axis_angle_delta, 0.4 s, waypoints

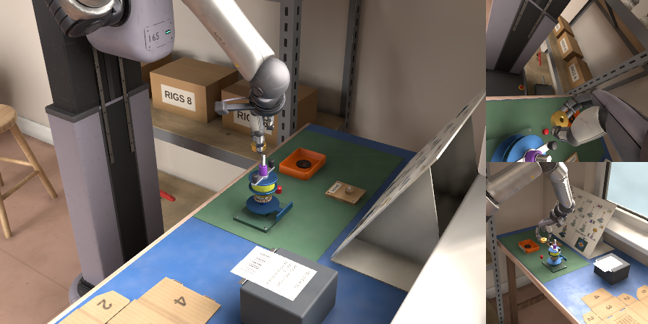R 412 -43 140, 1 0 -100, -60 80 0, 23, tips 13 22 105, 20 58 106, 5 58 105, -9 36 47. Base. Camera 931 -831 652, -50 70 -51, 82 57 -1

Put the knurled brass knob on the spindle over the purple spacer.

position: 3.1 -3.3 2.4; rotation: -0.01 0.02 1.00 20.0; gripper: 0.9; thumb: 0.1 1.2 -0.3; index: -0.1 -0.6 -0.1; middle: 0.0 -0.6 -0.2; ring: 0.0 0.0 0.0
base: 0.0 0.0 0.0
